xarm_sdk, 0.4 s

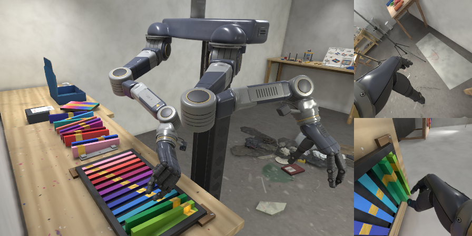R 462 324 941, 74 4 -67, -1 100 5, 8, tips 15 31 124, 16 63 125, 6 45 65, -10 42 58, -22 41 52. L 91 571 998, 4 -5 -100, -4 -100 4, 96, tips 15 12 123, 21 -106 124, 4 -106 125, -13 -107 122, -28 -104 102. Base. Camera 730 743 1371, -59 -71 -38, -78 62 3
right.set_servo_cartesian([462.4, 324.1, 941.3, 176.0, 47.8, 177.3])
right.set_gripper_position(68)
right.move_thumb(14.9, 31.1, 124.2)
right.move_index(15.9, 62.8, 125.4)
right.move_middle(6.5, 44.7, 65.1)
right.move_ring(-9.9, 41.7, 57.6)
right.move_little(-21.9, 40.7, 52.0)
left.set_servo_cartesian([90.5, 571.3, 998.2, 177.5, -2.2, -2.0])
left.set_gripper_position(850)
left.move_thumb(15.0, 12.0, 123.1)
left.move_index(21.1, -105.7, 124.2)
left.move_middle(4.0, -106.2, 125.3)
left.move_ring(-12.6, -106.9, 121.6)
left.move_little(-28.2, -104.4, 102.2)
base.move(0.0, 0.0, 0.0)

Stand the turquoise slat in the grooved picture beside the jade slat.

right.set_servo_cartesian([477.0, 210.9, 942.6, 176.7, 47.6, 177.8])
right.set_gripper_position(67)
right.move_thumb(15.0, 31.3, 124.3)
right.move_index(15.0, 63.4, 125.4)
right.move_middle(6.5, 43.9, 73.8)
right.move_ring(-9.9, 41.5, 63.5)
right.move_little(-21.7, 39.1, 58.2)
left.set_servo_cartesian([90.8, 570.7, 998.8, 177.6, -2.2, -2.0])
